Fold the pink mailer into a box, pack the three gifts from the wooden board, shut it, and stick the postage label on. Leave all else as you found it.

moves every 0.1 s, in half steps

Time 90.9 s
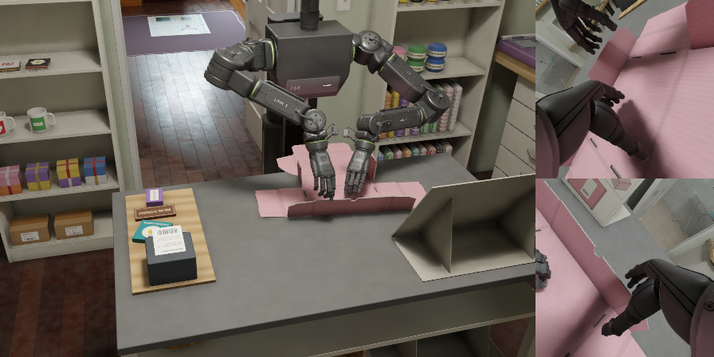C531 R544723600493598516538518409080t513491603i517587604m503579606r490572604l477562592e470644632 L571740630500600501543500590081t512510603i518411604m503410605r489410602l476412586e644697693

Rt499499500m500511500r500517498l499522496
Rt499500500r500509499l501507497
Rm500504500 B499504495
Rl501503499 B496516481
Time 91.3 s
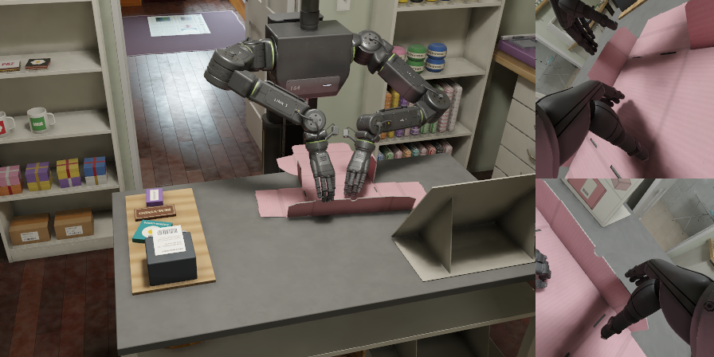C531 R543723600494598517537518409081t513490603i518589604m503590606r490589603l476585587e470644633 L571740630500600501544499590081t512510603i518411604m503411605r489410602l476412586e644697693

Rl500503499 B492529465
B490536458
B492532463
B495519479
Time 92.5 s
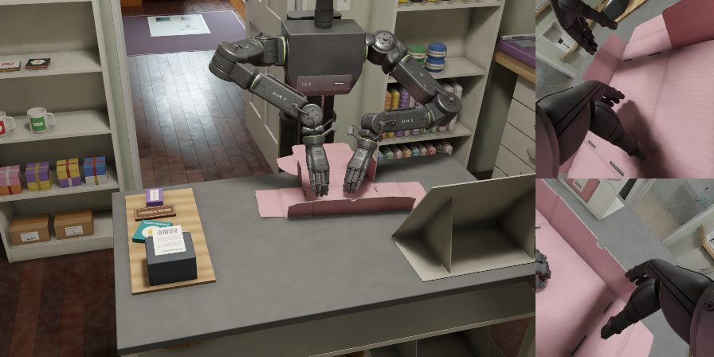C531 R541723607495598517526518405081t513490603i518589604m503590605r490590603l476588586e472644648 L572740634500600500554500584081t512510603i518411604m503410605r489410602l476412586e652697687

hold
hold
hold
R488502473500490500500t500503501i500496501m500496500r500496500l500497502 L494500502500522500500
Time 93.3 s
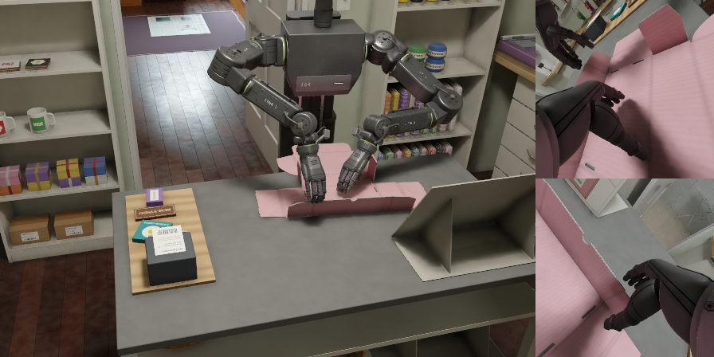C531 R536724595491598518541520411067t513500605i518580605m504579605r490579602l476580590e471648647 L569740634501600501577499564081t512510603i518411604m503410605r490410602l477412586e652694685

R465510419504450504500t500504500l500498501 L482500503498564502500
R467510418502448504500t500514501i500492501m500495500 L482500503500564502500
R470510424502450504500t500503500i500499500m500499500 L482500503500562502500
R478506450500464502500t500498500 L486498501500544502500
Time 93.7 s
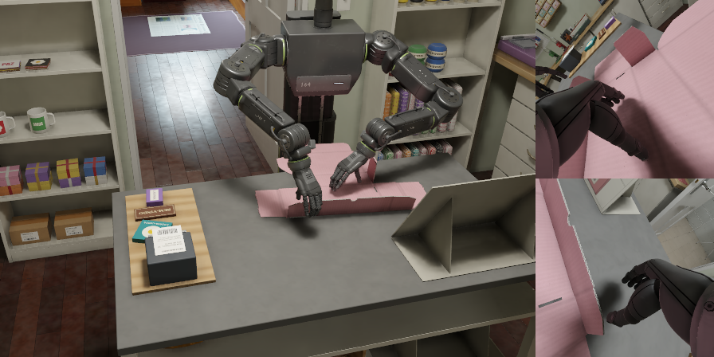C531 R530726580484597518565524428054t513508605i518574606m504576605r490578602l476578591e476657645 L566740634500600500595500530081t512510603i518411604m503410605r490410602l477412586e650691681

R488502477500480500500
hold
hold
R500498504
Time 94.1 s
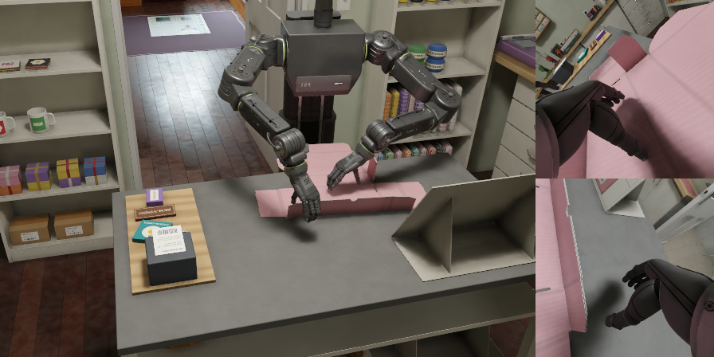C531 R528726577483597517571524434062t513503605i518577605m504577605r490578602l476578591e478660644 L565740634499600500598501521081t512510603i518411604m503410605r490410602l477412586e649690679

L500500502
hold
L500502502
L502502502
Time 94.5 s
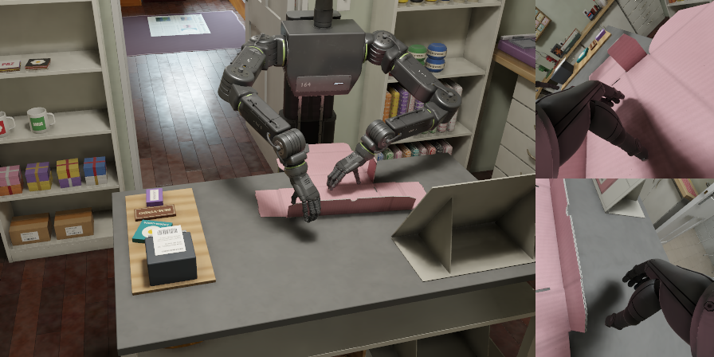C531 R528726577482597517571524434062t513503605i518577605m504577605r490578602l476578591e478660644 L565740634499600500598501521081t512510603i518411604m503410605r490410602l477412586e649691679

hold
hold
hold
R500522504 L500506502500500498500
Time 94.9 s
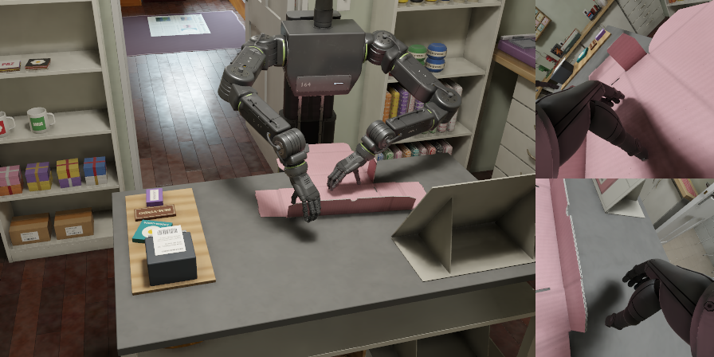C531 R528726577482597517571524434062t513503605i518577605m504577605r490578602l476578591e478660644 L565741634499600500598501521081t512510603i518411604m503410605r490410602l477412586e649691680

R502546506e516520497 L500516504
R502564506e520534496 L500522504
R501564510e514532499 L500524504500498498500
R499548536 L500516502
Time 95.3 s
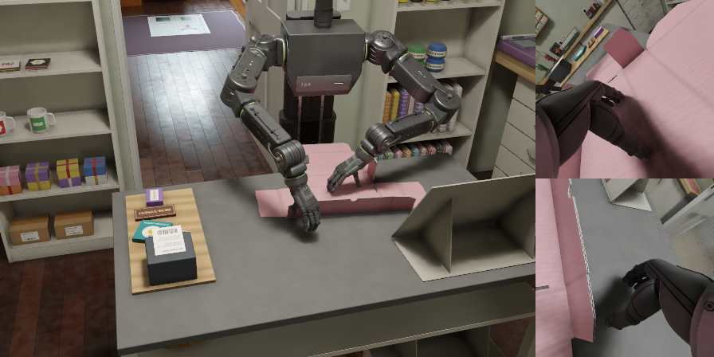C531 R528737578482597517571524434062t513503605i518577605m504577605r490578602l476578591e480664644 L565743634500600500598500521081t512510603i518411604m504410604r490410602l477412586e648692680

R495526561
R490510569498506500500 L498510502500500498500
R487502563500512500500 L498510502
R492498555500518498500 Lm499500502
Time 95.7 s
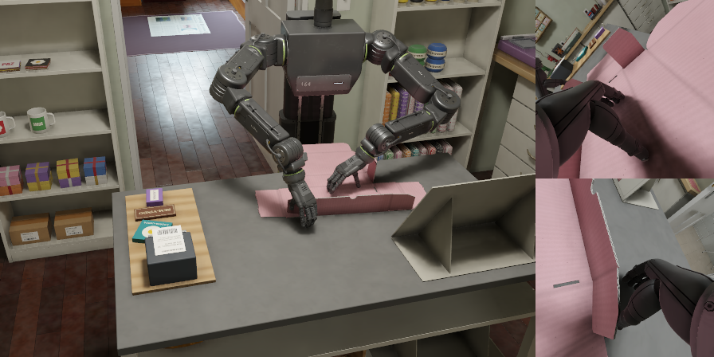C531 R527739589483597516568524431061t512503605i518577605m504577605r490578602l476578591e472661646 L565744634499600499598501522081t512511603i518411604m504411604r490410602l477412586e648692680

R500496550498520496500 Lt501500500
R510492547494524495500
R520486543491526493500t500498499e487466507
R531484536489528491500
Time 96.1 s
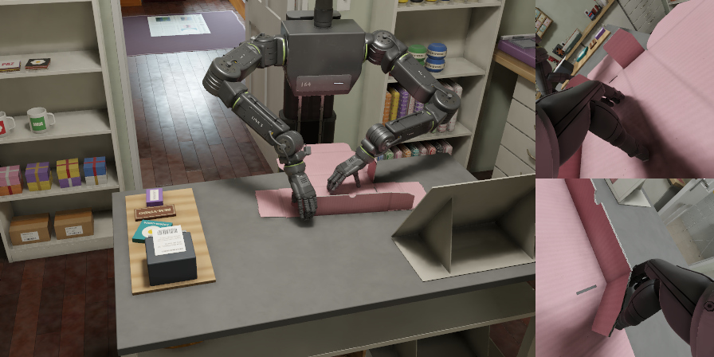C531 R529738597488598514558518421062t512502604i518577605m504577605r490578602l476578591e467657648 L565744634498600499598502521081t513511603i518411604m504411605r490410602l477412586e649692680

R540480527487528489500 Lm499499501
R543478517485526489500t501499500 Lm499498501
R543478511483520489500
R531484506487512491500
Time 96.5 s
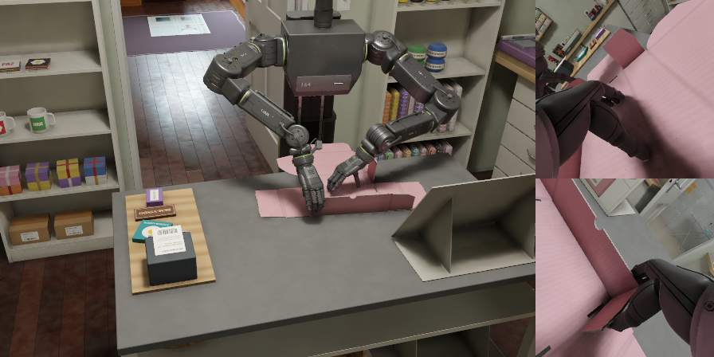C531 R537734599496600506547507412063t512501604i518577605m504577605r490578602l476578591e468654648 L565744634498600499598502521081t513511603i518411604m503411605r490410602l477412586e649692680

R514492503494506495500t502500500
hold
Lm499498501
hold
R502500502t501504501i500498500m500497500r500498500l500498501
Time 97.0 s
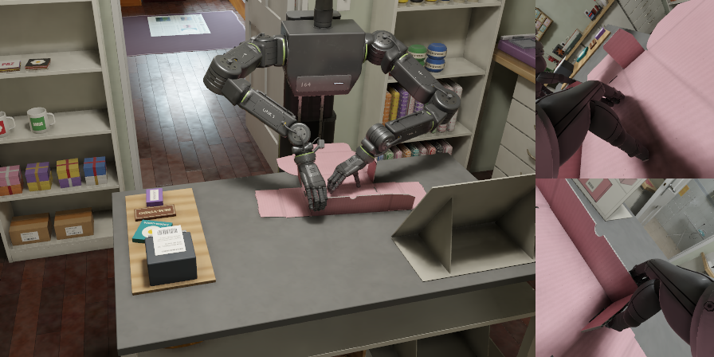C531 R538734599498600505546505411063t513501604i518577605m504577605r490578602l476578591e468655648 L565744634498600499598502521081t513511603i518411604m503411605r490410602l477412586e649692680

R510494505496500498500t500510501i500492500m500492500r500492500l500493501 Lm499497501
R519488509490502495500t500513500i500488500m500488500r500489500l501489501
R521490508492506495500i500489500m500488500r500489500l500488500
R519494507494510497500t501496500i500502500m500488500r500488500l500489500
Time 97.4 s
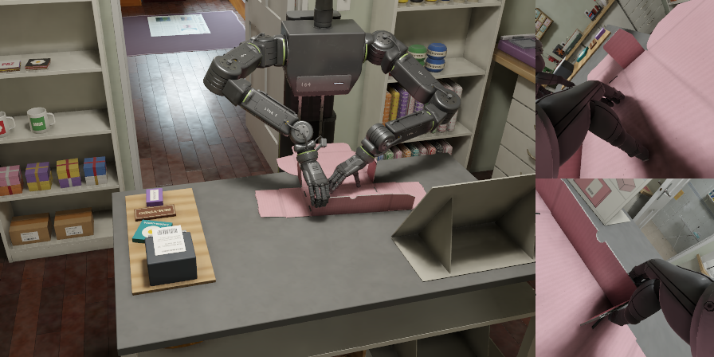C531 R541733600499600501545501411043t512511605i517568606m504566605r490567602l477567592e468656648 L565743634498600499598502521081t513511603i518411604m503411605r490410602l477412586e649692680

R516496505498514498500m500488500r500488500l500489500
R514496505500514500500t501501500i500499500m500498500r500495500l500496500
R515498507500514500500t502515498i500492499m500502499l500501500 Lm499496500
R512498505500514500500t502525496i500487498m500502498e521498492
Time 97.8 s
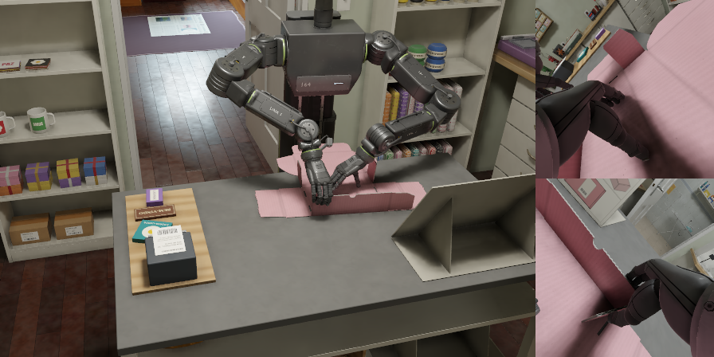C531 R543732600500600500537500407041t512510605i517567605m503561606r490558603l477559592e470656647 L565743634498600499598502521081t513511603i518411604m504411606r490410602l477412586e649692680

R512500501500512500500t502523495i500488498m500497498
R510500495500510500500t501513498i500490499m500493498
R509500493500506500500t500508499i500486498m500491499r500495500l500495500
R507498491500506500500t500505499i500487497m500492499r500494500l500494500
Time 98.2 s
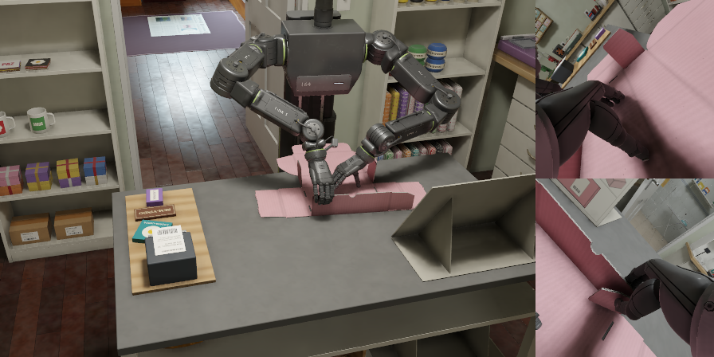C531 R545732600500600500531500405015t513529602i517557604m503556604r490558603l477560592e473656646 L565744634498600499598502521081t513511603i518411604m504411605r490410602l477412586e649692680

R507498491500506500500t500507498i500488497m500493499r500493500l500493500
R505498492500506500500t500508498m500495500r500494499l500494500 Lm498496500
R503498490500506500500t500507498m500496500
R503498490500508500500t501508498i500493499m500496500r500496500l501496500
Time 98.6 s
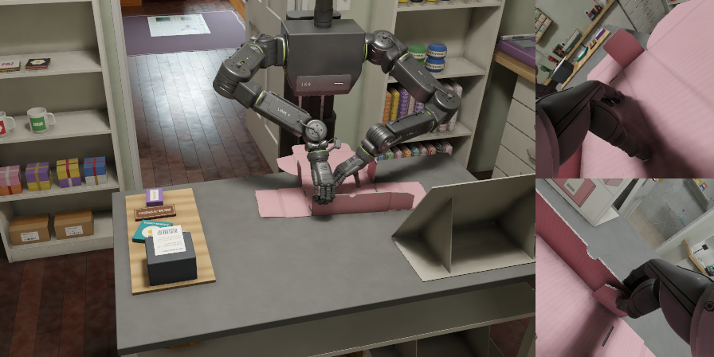C531 R546732598500600500528500404005t513532602i517550603m503549604r490550602l476552592e475657645 L565744634498600499598502521081t513511603i518411604m503411605r490410602l477412586e649692680

R505498490500508500500t501509497i500492498m500495499l501497500
R505500490500508500500i500491498r500497500l500497500
Rt501511496m501494498r500497500l500497500
Ri500491497m501494498r500497500 Lm499495501
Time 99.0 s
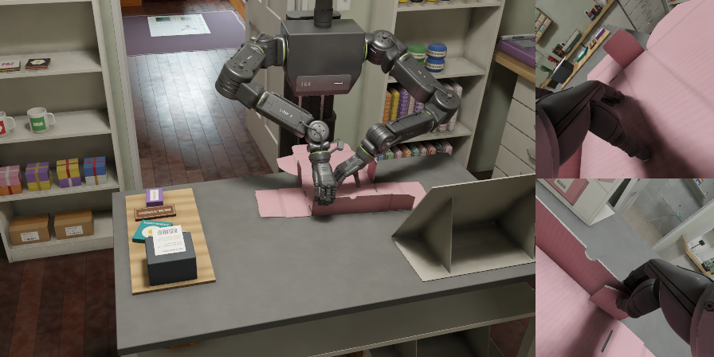C531 R547732596500600500523500403004t512532602i517549604m503548604r490548603l477548592e477657645 L565744634498600499598502521081t513511603i518411604m503411605r490410602l477412586e649692680

Rt502512496m501493498r500497499l500498500
Rt502513496m500493497r500496498l500498500
hold
L500510502t500492502i500503501m499500500r500503500l500502501
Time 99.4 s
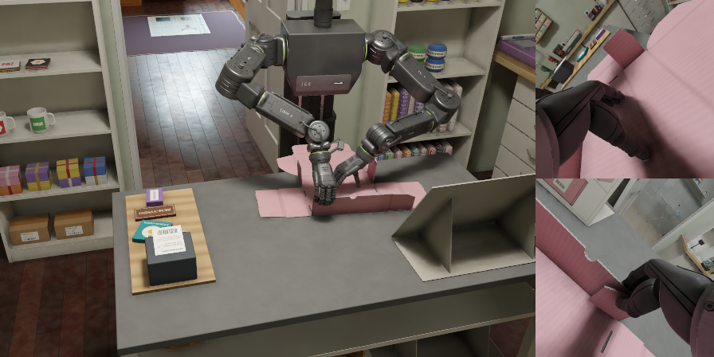C531 R547732596500600500523500403004t511531603i518548604m503547605r489546602l476547592e477657645 L565743634498600499598502521081t513511603i518411604m503411606r490410602l477412586e649692680

Rl501498499 L500496502t500487501i500508501m500507499r500509500l500506503
L506480502t500484501i500512501m500511499r500512500l500508504
L536464501t500488500i500512500m500511500r500512500
L575456504t499496500i500510500m500511500r500511500l500505503
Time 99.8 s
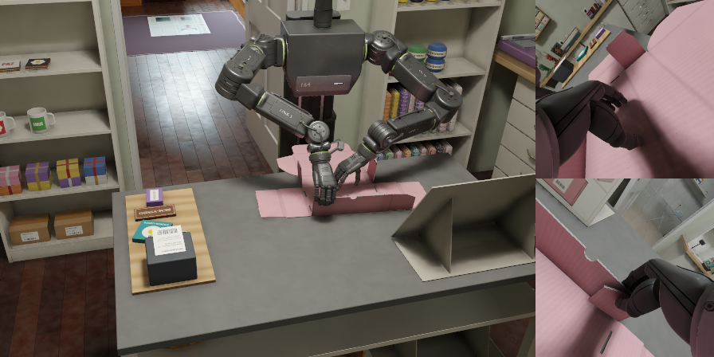C531 R547732596500600500523500403004t512531603i518548604m503547605r489546602l477546592e477657645 L568740634500600500598500522059t513494605i518425605m503421605r490424602l477420590e650691681

L605468509t499497500i500504500m500505500r500505500l500508502e564462547
Rt502514495m501493497l500499500 L619484512500500500500i500503500m500505500r500504500
R500500502 L626492514499496508500t500492500i500503500m500501500r500501500
L630494514495490518500t502478497i500511499m500505499
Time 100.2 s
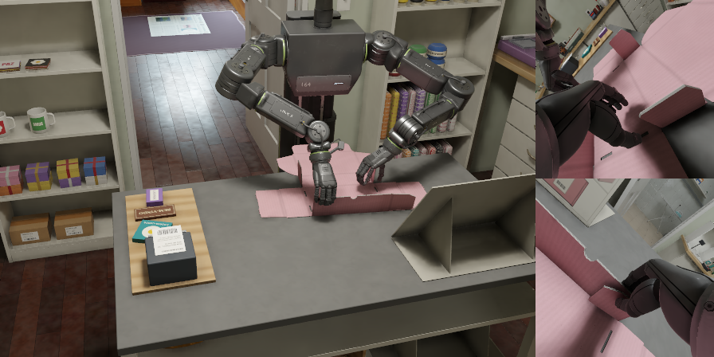C531 R547732596500600500523500403004t512531603i518548604m504547605r489546602l477546592e477657645 L589737636498600499597503523049t512490605i518430606m503427605r490429602l477430593e662685691

Ri499493498m500492496 L632492513490484531500t501498500i500501500m500501500
L633494511487480537500t500506500m500502500l500498499
L637496501483478541500l500497499
L637498487483476543500
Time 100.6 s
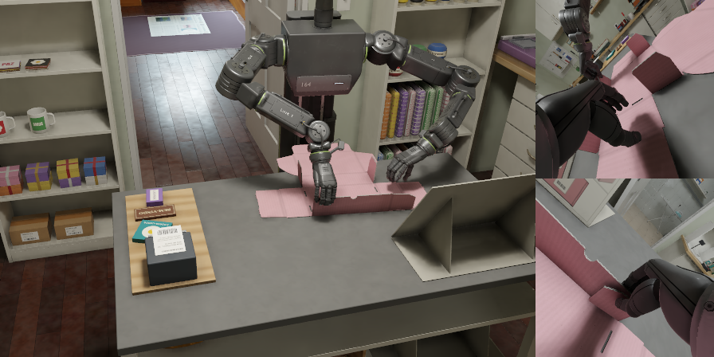C531 R547732596500600500523500403004t512531603i517548605m503546605r489546602l477546592e477657645 L611735636476596490591526532048t513490604i518430606m503429605r490429602l478430593e672682710

Rt502512496m501492495r501498499 L634502473482476546500i500499500
R498498500t502511497i500494498 L624508466483476543500
R498484500t502510497 L584518473486484529500e492526505
R498468502i500495498r500499499 L539524485493490515500
